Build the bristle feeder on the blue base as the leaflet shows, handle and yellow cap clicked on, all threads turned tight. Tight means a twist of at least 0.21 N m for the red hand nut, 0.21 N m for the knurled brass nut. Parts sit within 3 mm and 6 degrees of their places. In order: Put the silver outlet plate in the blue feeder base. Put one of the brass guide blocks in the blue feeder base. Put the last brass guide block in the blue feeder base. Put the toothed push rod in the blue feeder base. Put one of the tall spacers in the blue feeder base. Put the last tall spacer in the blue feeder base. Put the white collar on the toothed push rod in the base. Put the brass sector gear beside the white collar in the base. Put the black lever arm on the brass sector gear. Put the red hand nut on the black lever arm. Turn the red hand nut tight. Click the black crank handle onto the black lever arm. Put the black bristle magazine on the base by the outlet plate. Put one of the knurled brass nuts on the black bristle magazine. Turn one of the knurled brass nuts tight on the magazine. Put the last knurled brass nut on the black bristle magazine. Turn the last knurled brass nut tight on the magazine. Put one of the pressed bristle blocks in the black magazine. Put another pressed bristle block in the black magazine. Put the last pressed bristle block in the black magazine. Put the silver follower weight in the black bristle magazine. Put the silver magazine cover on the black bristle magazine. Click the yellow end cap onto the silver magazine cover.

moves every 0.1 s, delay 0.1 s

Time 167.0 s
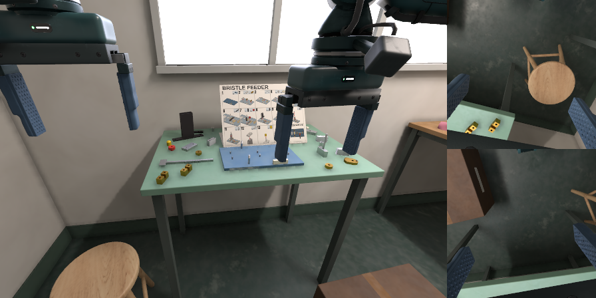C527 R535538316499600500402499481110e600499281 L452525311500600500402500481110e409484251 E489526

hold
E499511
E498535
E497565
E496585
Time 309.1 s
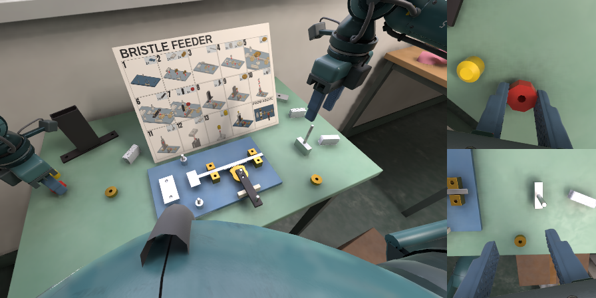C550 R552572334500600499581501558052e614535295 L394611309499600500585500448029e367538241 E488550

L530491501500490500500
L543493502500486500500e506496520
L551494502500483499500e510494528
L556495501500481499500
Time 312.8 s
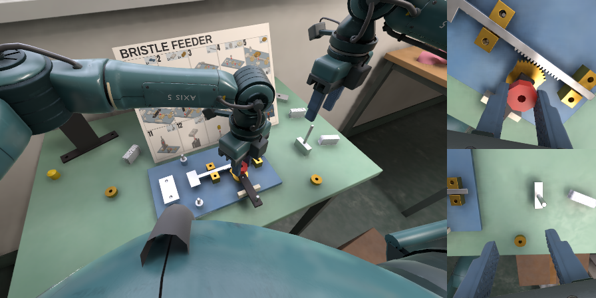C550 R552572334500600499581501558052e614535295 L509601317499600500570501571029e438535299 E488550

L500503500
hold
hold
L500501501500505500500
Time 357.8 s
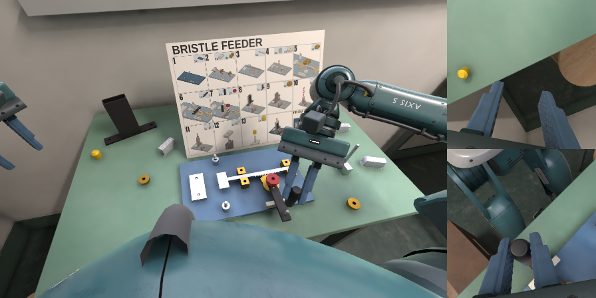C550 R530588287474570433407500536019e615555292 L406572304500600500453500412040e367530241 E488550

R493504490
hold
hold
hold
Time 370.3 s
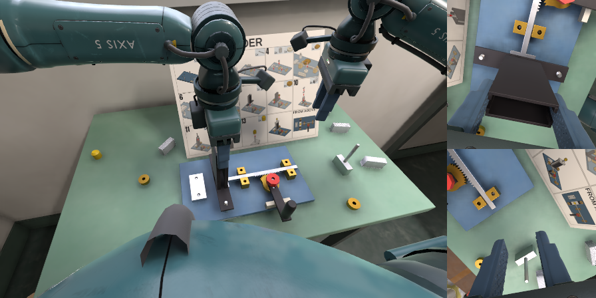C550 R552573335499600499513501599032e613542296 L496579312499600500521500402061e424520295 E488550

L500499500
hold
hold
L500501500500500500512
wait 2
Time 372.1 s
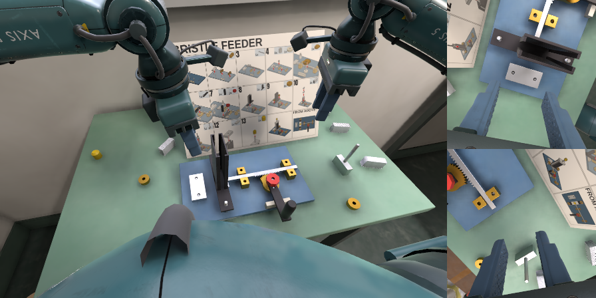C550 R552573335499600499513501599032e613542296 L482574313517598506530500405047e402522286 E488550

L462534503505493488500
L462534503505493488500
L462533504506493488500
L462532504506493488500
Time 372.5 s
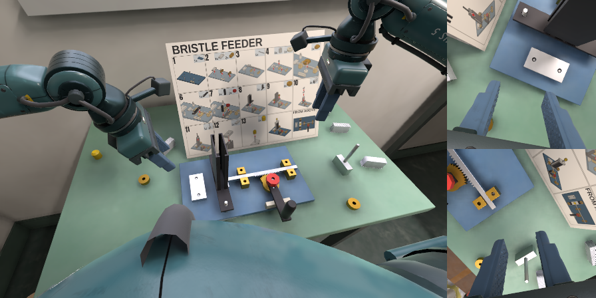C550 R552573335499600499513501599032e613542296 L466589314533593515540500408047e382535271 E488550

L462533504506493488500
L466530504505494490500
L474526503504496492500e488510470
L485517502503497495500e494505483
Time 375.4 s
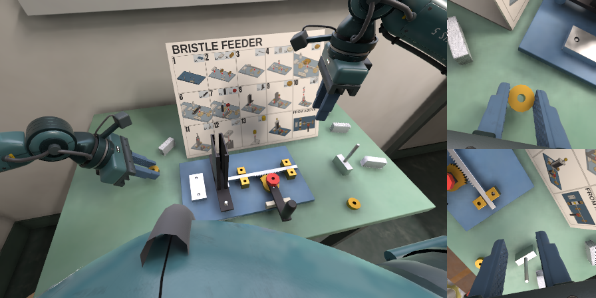C550 R552573335499600499513501599032e613542296 L459604320551582524542500409027e375547259 E488550

L550486514500511500500e530496545
L549486514500511500500e531497541
L547486513501511500500e532496537
L540490510501509500500
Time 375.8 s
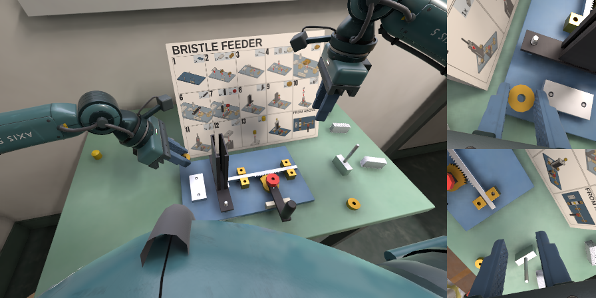C550 R552573335499600499513501599032e613542296 L480599326554583515527501404027e388545276 E488550

L528496507500506500500
L516500504500503499500
hold
hold
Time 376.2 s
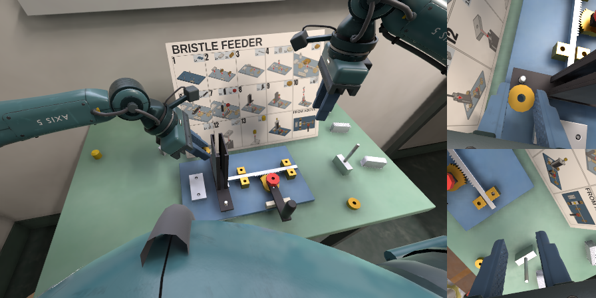C550 R552573335499600499513501599032e613542296 L488598328555582512521500402027e394545282 E488550

hold
L505500501
L511500502
L514500503
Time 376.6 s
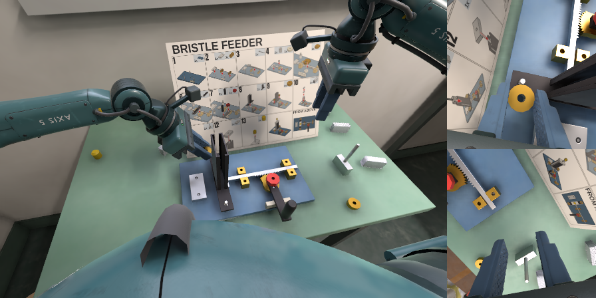C550 R552573335499600499513501599032e613542296 L490598328555582512521501402027e395546283 E488550

L512501503
L508501502
L505502501
L503502501
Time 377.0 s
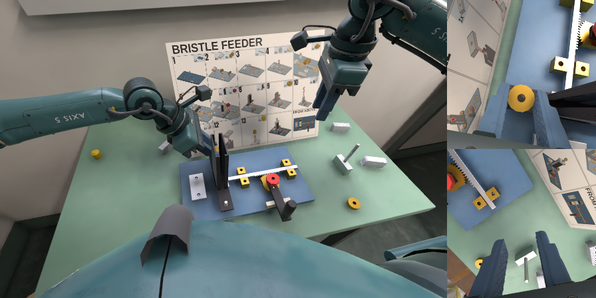C550 R552573335499600499513501599032e613542296 L494598329555582512521501402027e398546285 E488550

L501503500
L500505500
L500507500
L500507500
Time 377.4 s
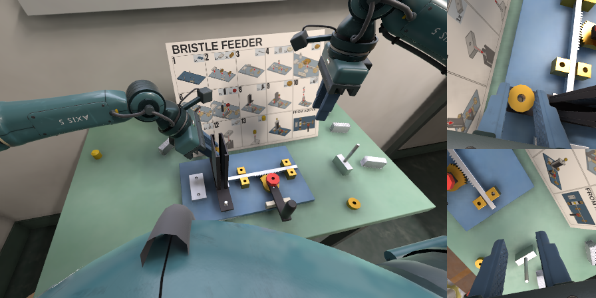C550 R552573335499600499513501599032e613542296 L494600329555582513521501402027e399547285 E488550

L500507500
L500508500
hold
hold
L500501500500506500500
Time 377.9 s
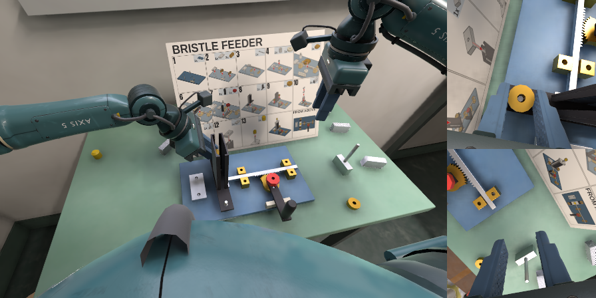C550 R552573335499600499513501599032e613542296 L494602329555582512521501402027e399548285 E488550

L499501500500512500500
L499501500501516500500
L499501499501518500500
L499501499501519500500
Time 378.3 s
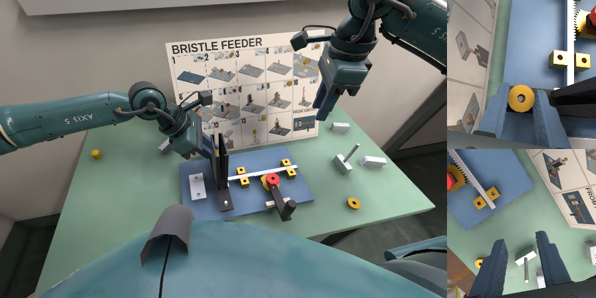C550 R552573335499600499513501599032e613542296 L494602329557582505507501400027e400549286 E488550

L499501500501519500500
L499501500501519500500
L499501500501519500500
L499501499501519501500
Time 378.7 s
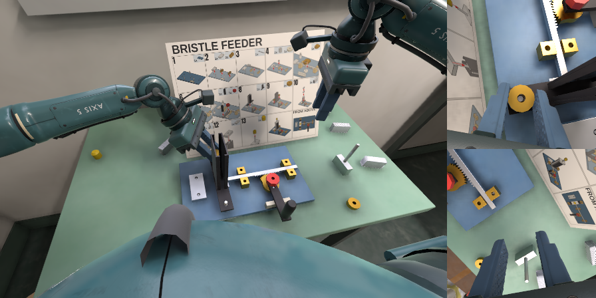C550 R552573335499600499513501599032e613542296 L494602328556582489480501402027e404552288 E488550

L499501499501519501500
L498501500501519500500
L498501500501518500500
L499501500501512500500
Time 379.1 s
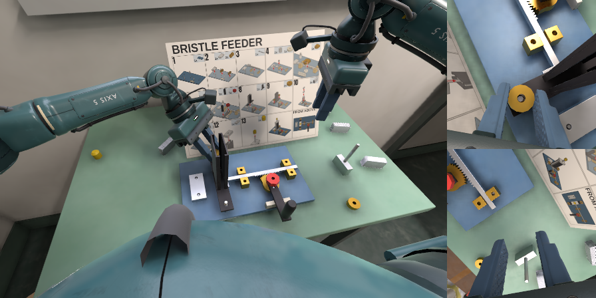C550 R552573335499600499513501599032e613542296 L494602328551582474455501411027e410553291 E488550

hold
hold
hold
L499501500501500500510
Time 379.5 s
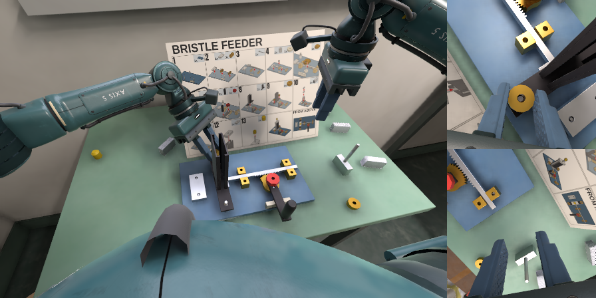C550 R552573335499600499513501599032e613542296 L494602328548582469446501416027e413553293 E488550

L499501500501500500508
hold
L500499500
L501499500500492500500
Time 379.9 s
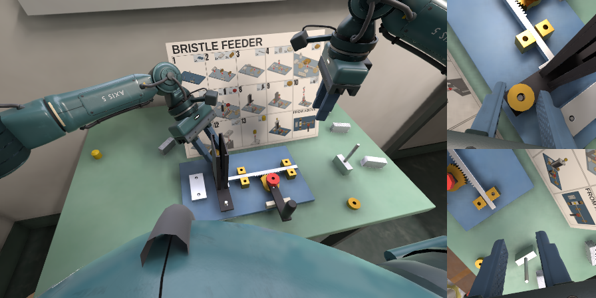C550 R552573335499600499513501599032e613542296 L494602328548582470446501416035e413553292 E488550

L501499501500478500500
L500500501500468500500
L500499502500464500500e474491488
L500499502499464500500
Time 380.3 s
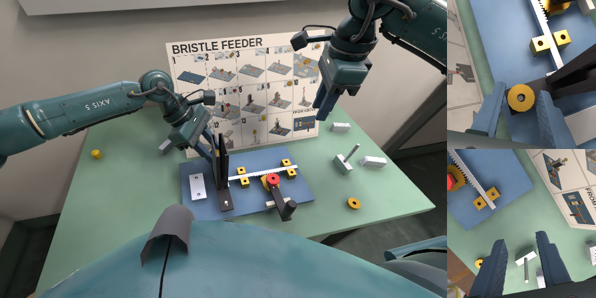C550 R552572335499600499513501599032e613542296 L494602328555582487476501403035e406552289 E488550

L500499502499464500500
L500500501499472499465
L500499500500485499500
hold
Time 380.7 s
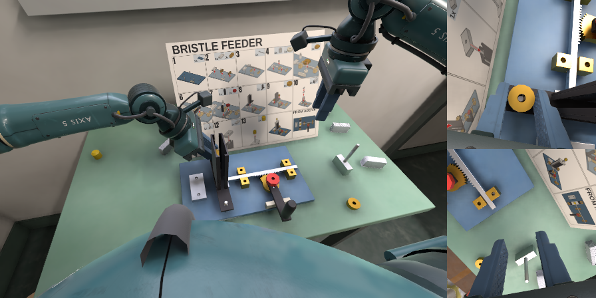C550 R552573335499600499513501599032e613542296 L494602329556582512519501402028e399548286 E488550

hold
L500500500500508500500
L500500499500522501500
L500500499500532501500
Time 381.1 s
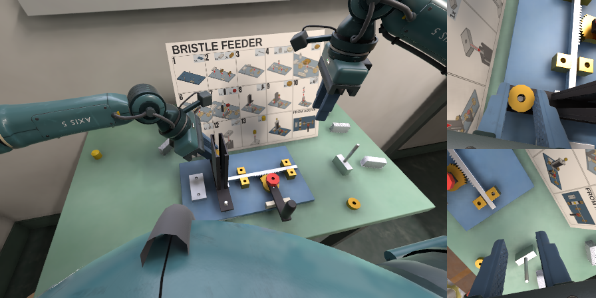C550 R552573335499600499513501599032e613542296 L494602329556582508513501401027e399548285 E488550

L499501499500536500500
L499501499501536500500
L499501499501536500500
L499501499501528500510
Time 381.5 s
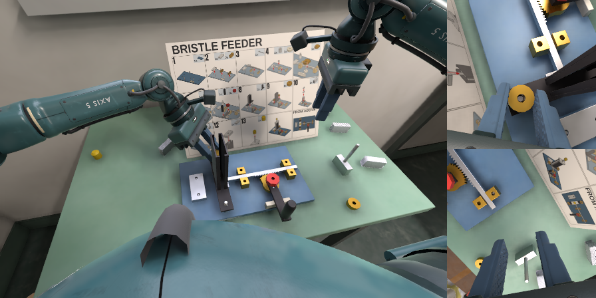C550 R552573335499600499513501599032e613542296 L494602328553582479463500407027e407551290 E488550

L499501499501514500508
L500500499501504500500
hold
L501500501500492500500
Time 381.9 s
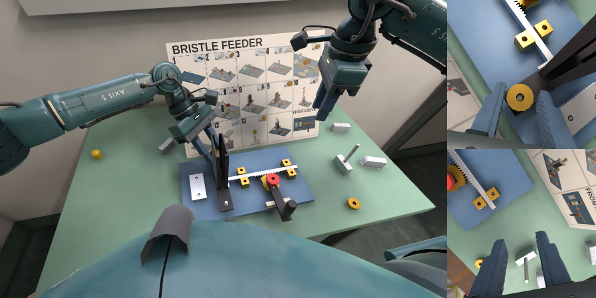C550 R552573335499600499513501599032e613542296 L494602328548582469445501416035e413552293 E488550

L501501502500478500500
L500500502500467500500
L500499501500464500500
L500499501500464499500e477487489
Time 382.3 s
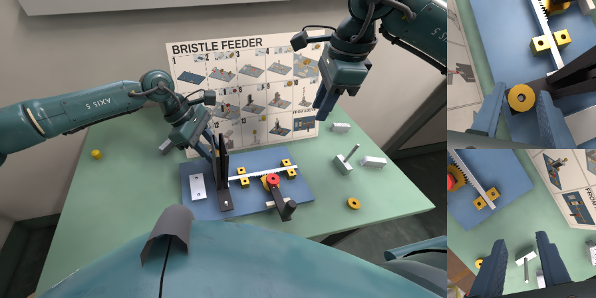C550 R552573335499600499513501599032e613542296 L494602328555583491482501402035e404551288 E488550

L500500501500464499500
L500499501499471499465
L500499500499485499500
hold
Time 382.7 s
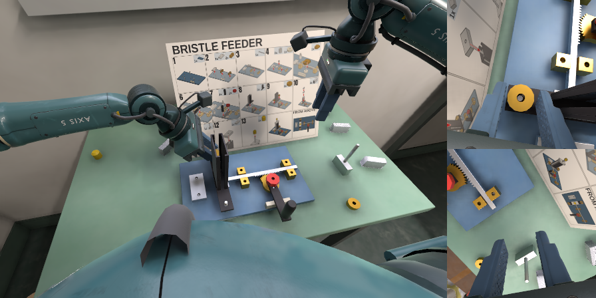C550 R552573335499600499513501599032e613542296 L494602329556582512520501402030e399546286 E488550

L500500500
hold
hold
L500500500500508501500
L500501499500521501500
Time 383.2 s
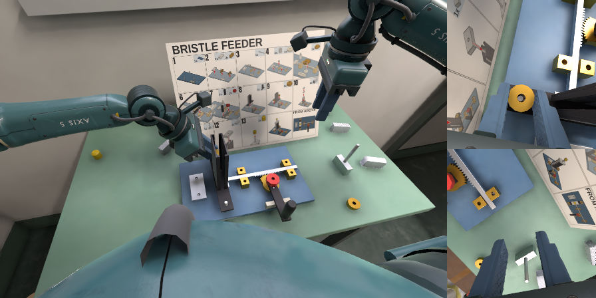C550 R552573335499600499513501599032e613542296 L494602329556582512520501402026e398546285 E488550

L500501499500532500500
L500501499501536500500
L500501499501536500500
L499501499501536500500
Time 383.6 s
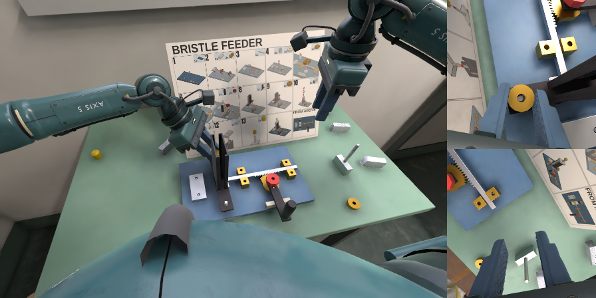C550 R552573335499600499513501599032e613542296 L494602328555582486475500403026e404550288 E488550

L500501499501529500510
L500501499501515500509
hold
hold
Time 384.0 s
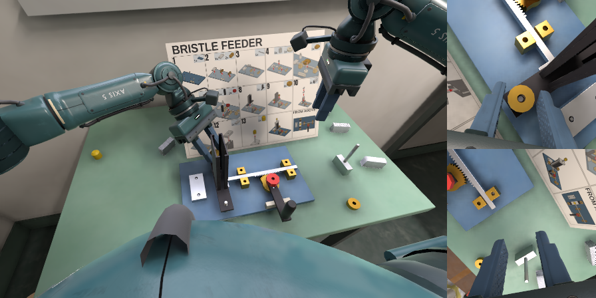C550 R552573335499600499513501599032e613542296 L494602328548582469445501416035e413551293 E488550

L500500501500492500500
L500500501500478500500
L500500501500467500500
L500499501500464500500
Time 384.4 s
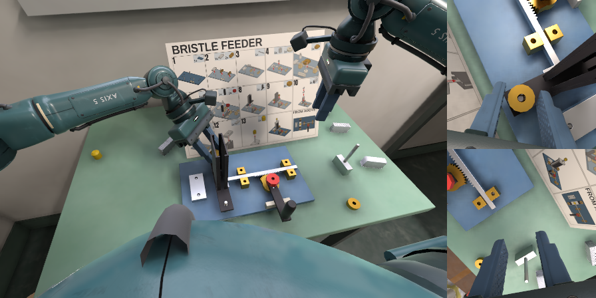C550 R552573335499600499513501599032e613542296 L494602328553582480463501407035e410551291 E488550

L500499502499464500500
L500499502499464500500
L500500501499471499465e489485495
L500500500500485499500
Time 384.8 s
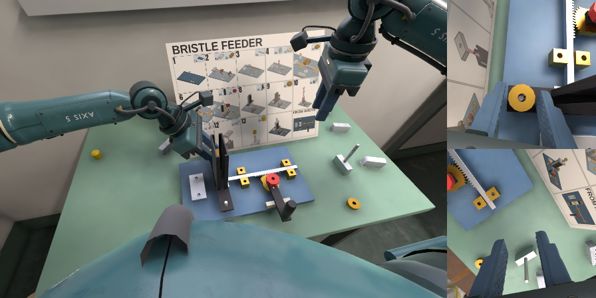C550 R552573335499600499513501599032e613542296 L494602329556583508513501401035e400547286 E488550

L500500500
hold
hold
hold
L500500500500508500500
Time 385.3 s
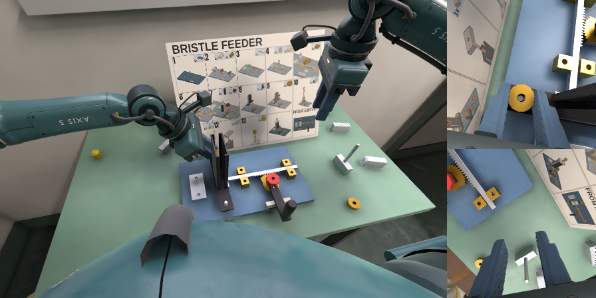C550 R552572335499600499513501599032e613542296 L494602329556582513521501402026e399545286 E488550

L500500499500521500500
L500501499500532500500
L500501499501536500500
L500501499501536500500
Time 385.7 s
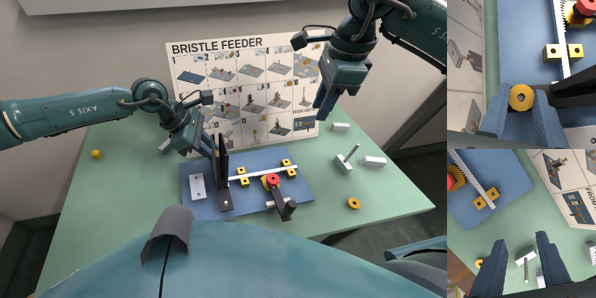C550 R552572335499600499513501599032e613542296 L494602328557582494488501401025e401548287 E488550

L500501498501536500500
L500501498501528500510
L500501499501515500500
hold
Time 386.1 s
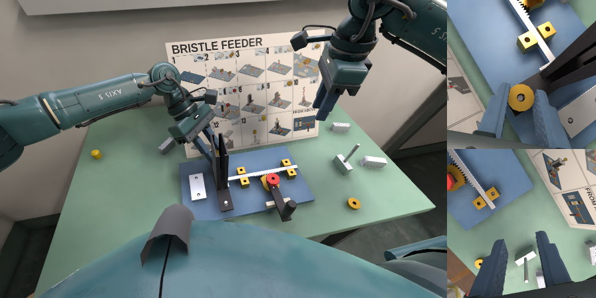C550 R552573335499600499513501599032e613542296 L494602328549582470447500415031e412551292 E488550

hold
L500500501500492500500
L500500501500478500500
L500500501500467500500
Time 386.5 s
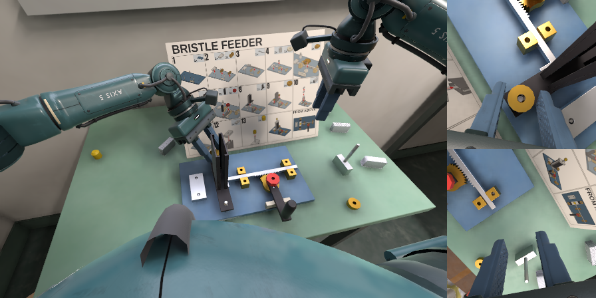C550 R552573335499600499513501599032e613542296 L494602328550582473452501412035e412551292 E488550

L500499502500464500500
L500499502499464500500
L500500502499464500500
L500500501500471499465e489483495
